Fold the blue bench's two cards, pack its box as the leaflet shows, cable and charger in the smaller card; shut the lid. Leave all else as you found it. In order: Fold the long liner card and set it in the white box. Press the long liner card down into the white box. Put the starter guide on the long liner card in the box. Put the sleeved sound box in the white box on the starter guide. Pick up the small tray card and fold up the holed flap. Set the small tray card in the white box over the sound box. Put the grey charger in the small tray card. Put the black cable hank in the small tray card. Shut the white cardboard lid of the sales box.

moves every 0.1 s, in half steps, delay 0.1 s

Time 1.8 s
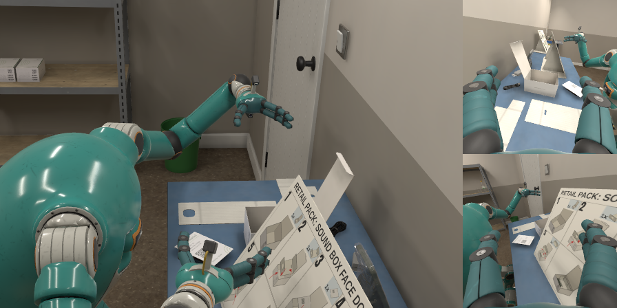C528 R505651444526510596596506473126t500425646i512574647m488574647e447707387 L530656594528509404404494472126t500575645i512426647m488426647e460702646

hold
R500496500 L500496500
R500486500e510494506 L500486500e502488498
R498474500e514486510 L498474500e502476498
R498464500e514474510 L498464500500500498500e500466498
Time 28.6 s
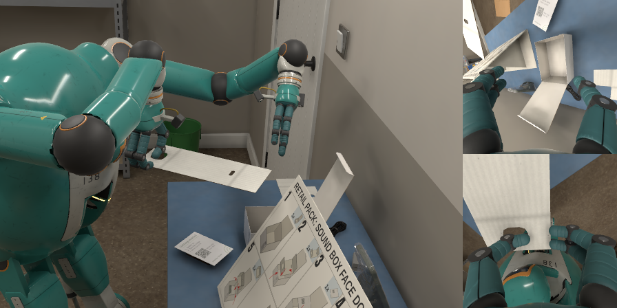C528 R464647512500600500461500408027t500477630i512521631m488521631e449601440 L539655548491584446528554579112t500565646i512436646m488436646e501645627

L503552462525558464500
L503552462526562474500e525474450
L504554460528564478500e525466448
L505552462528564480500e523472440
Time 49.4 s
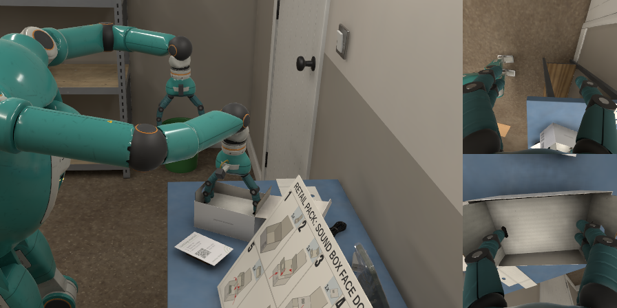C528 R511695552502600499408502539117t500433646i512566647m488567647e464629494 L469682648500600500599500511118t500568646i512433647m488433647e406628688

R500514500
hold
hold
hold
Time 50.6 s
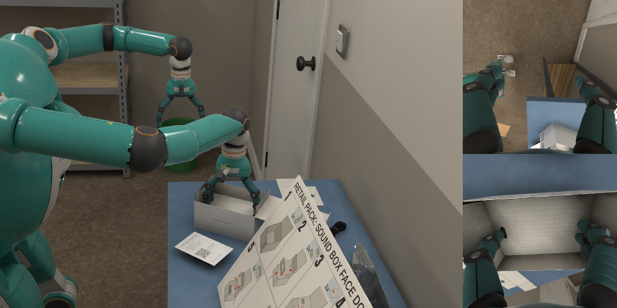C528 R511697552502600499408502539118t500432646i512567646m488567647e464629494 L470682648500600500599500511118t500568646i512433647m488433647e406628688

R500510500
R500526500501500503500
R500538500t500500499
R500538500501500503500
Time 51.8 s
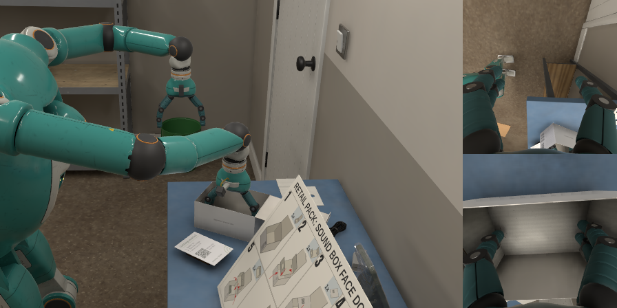C528 R511703552500600500408500539119t500431645i512567646m488567647e463631495 L470682648500600500599500511118t500568646i512433647m488433647e406628688

R498418499
R500416500
R500432500
R500466500
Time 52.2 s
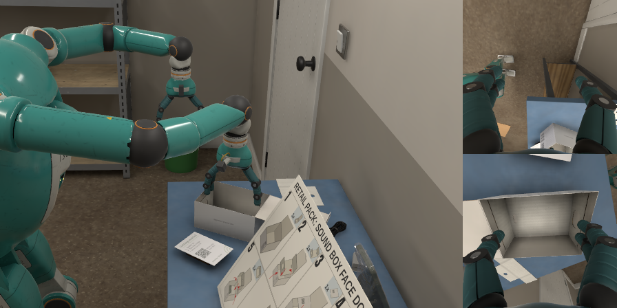C528 R511685552501600500408500539118t500432645i512567646m488567647e464622493 L470682648500600500599500511118t500568646i512433647m488433647e406628688

hold
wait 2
R500500500
hold
hold
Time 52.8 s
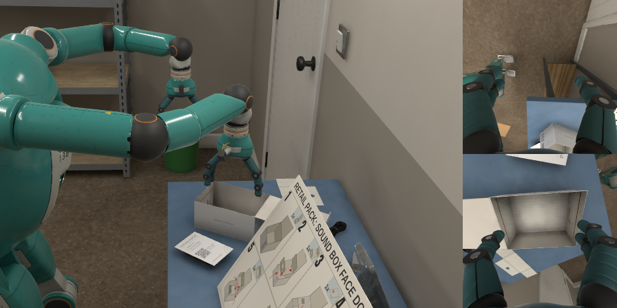C528 R511683552500600500408500539118t500432645i512567646m488567647e464622493 L470682648500600500599500511118t500568646i512433647m488433647e406628688

R500498500
hold
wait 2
E494498
E473493
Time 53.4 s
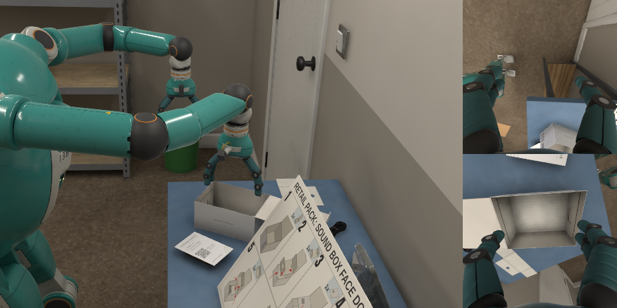C528 R511682552500600500408500539118t500432645i512567646m488567647e464622493 L470682648500600500599500511118t500568646i512433647m488433647e406628688

E441485
E406476
E381470
E369467
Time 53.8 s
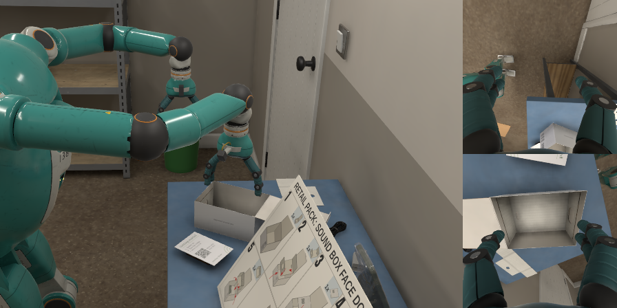C528 R511682552500600500408500539118t500432645i512567646m488567647e464622493 L470682648500600500599500511118t500568646i512433647m488433647e406628688

E372468
E392473
E425481
hold
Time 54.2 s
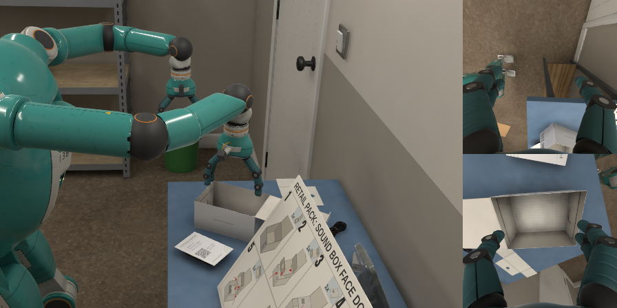C528 R511682552500600500408500539118t500432645i512567646m488567647e464622493 L470682648500600500599500511118t500568646i512433647m488433647e406628688

hold
hold
hold
hold
hold
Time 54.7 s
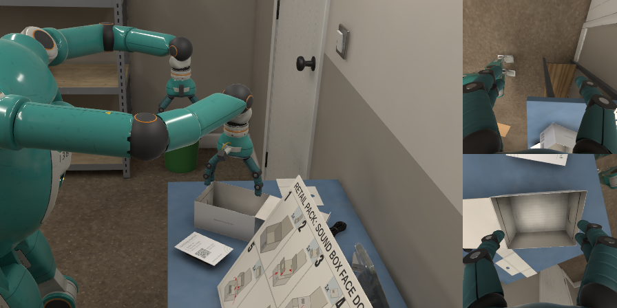C528 R511682552500600500408500539118t500432645i512567646m488567647e464622493 L470682648500600500599500511118t500568646i512433647m488433647e406628688

hold
R498500494501494497500t500508500i500491500m500492500
R494498487503490497500t500512500i500487500m500488500
R491498484503490497500t500511500i500487500m500488500
R491498484503490495500t500507500i500487500m500489500
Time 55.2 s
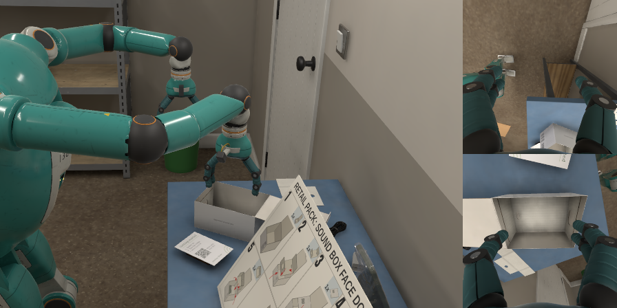C528 R510682550502600502406501534097t500443645i512556646m488556647e464622489 L470682648500600500599500511118t500568646i512433647m488433647e406628688

R491498486503488495500t500504500i500487500m500488500
R493496485503488497500t500504500i500487500m500488500
R493496483503488497500t500506500i500487500m500488500
R491498486503488497500t500508500i500488500m500488500
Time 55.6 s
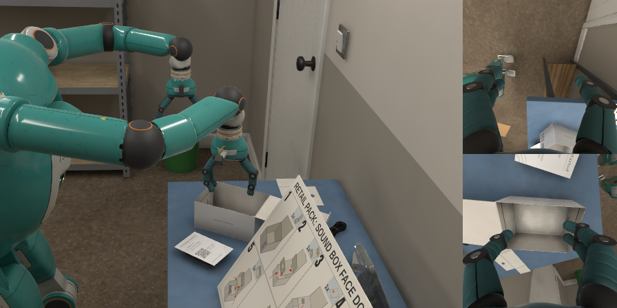C528 R508681547505600504403504526077t500448645i512541646m488543647e463622482 L470682648500600500599500511118t500568646i512433647m488433647e406628688

R491498486503490497500t500509500i500488500m500488500
R493498485503490495500t500510500i500488500m500488500
R493498483503488495500t500509500i500489500m500488500
R491498484503488497500t500511500i500495500m500495500
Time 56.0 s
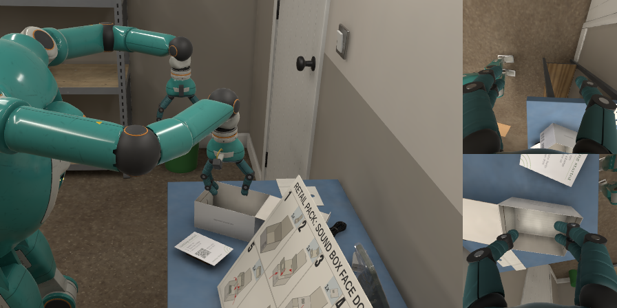C528 R506681543508599507402506518052t500459646i512527646m488529647e462622476 L470682648500600500599500511118t500568646i512433647m488433647e406628688

R491498486503488497500t500512500i500496500m500495500
R493498485503490497500t500512500m500496500
R493498485503490497500t500502500m500497500
R493496485503490495500t500508498i500492498m500491498
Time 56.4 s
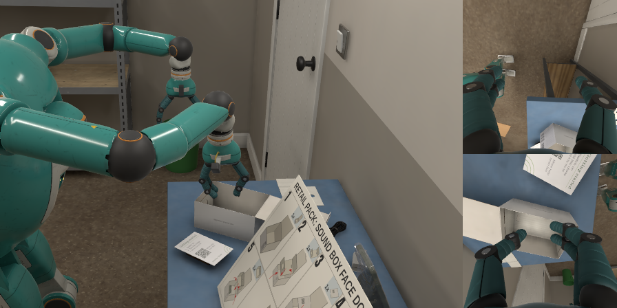C528 R505681540509599510401508510035t500471646i512523646m488524647e460622471 L470682648500600500599500511118t500568646i512433647m488433647e406628688

R491496486503488495500t500503500i500500501m500499500
R491498484503488497500t500510498i500495499m500494499
R493500483503488497500t500501501i500503501m500503501
R493498485503490495500
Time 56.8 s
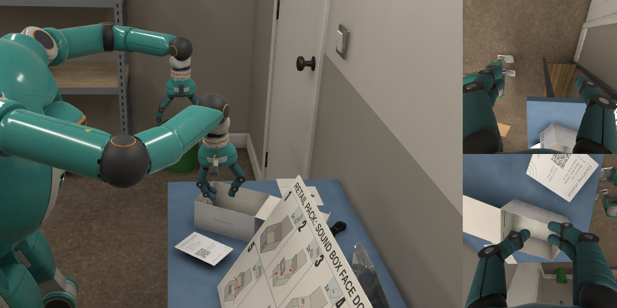C528 R503680537511598513401511501025t500478644i512520646m488519646e458622465 L470682648500600500599500511118t500568646i512433647m488433647e406628688

R493496485503490495500t500498501
R491498486503488497500
R491498484503488497500
R493498485503488497500
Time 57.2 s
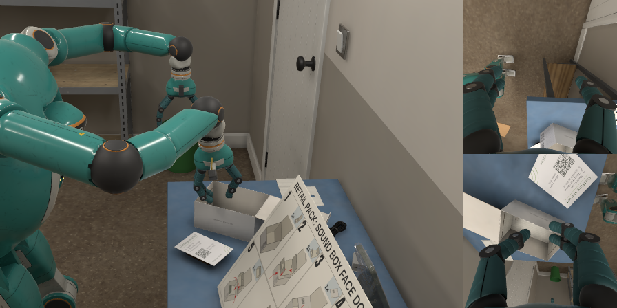C528 R501680534513598517401515493030t500476645i512522647m488523647e455622460 L470682648500600500599500511118t500568646i512433647m488433647e406628688

R493498485503490497500
R491500484503490497500
R490502480503488495500
R490504480505488494500
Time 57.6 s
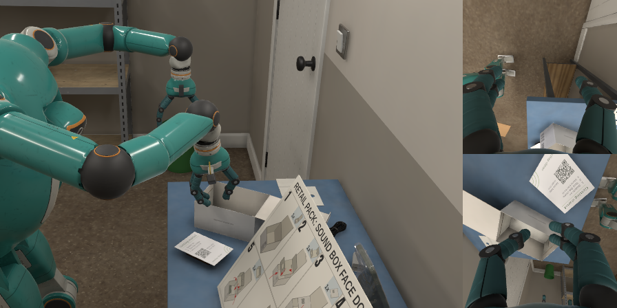C528 R499679531515597520403518485030t500476645i512522647m488523647e452622455 L470682648500600500599500511118t500568646i512433647m488433647e406628688

R489506478503490497500
R486508477503488495500
R486510475503480489500
R485514471503474484500e468496458
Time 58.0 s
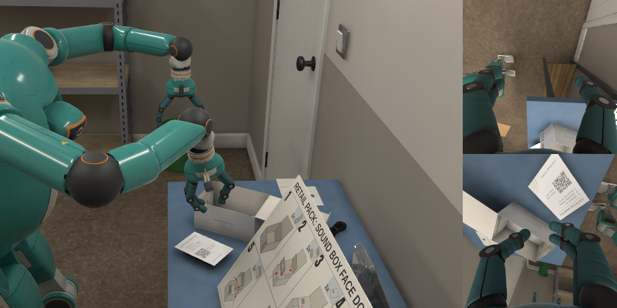C528 R497681526517596524406523475030t500476645i512522647m488523647e448622448 L470682648500600500599500511118t500568646i512433647m488433647e406628688

R484516469505472482500
R484518469504470480500
R483520467504470480500
R481522466504470480500
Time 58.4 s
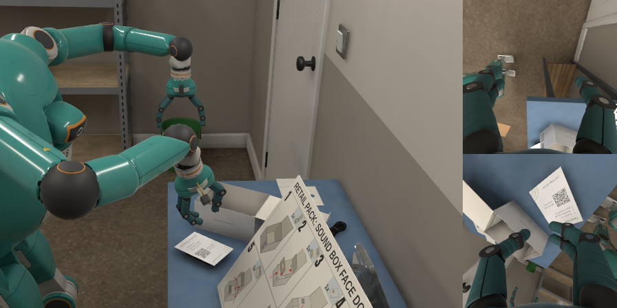C528 R493685519525592531418537457030t500476645i512522647m488523647e439622438 L470682648500600500599500511118t500568646i512433647m488433647e406628688

R480524462504470480500
R480524462502472480500
R480526462502472480500
R480526464505470482500
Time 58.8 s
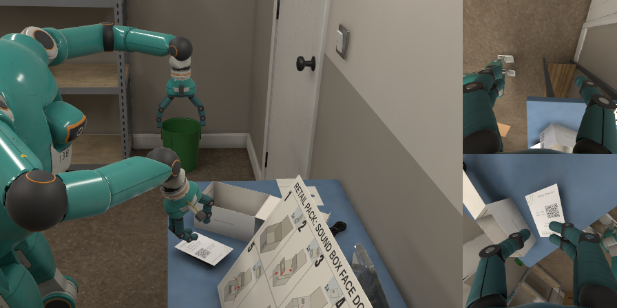C528 R489690511530587539435549441030t500476645i512522647m488523647e429621430 L470682648500600500599500511118t500568646i512433647m488433647e406628688

R482526462504470480500
R483524466503472482500
R489516478503482489500
hold
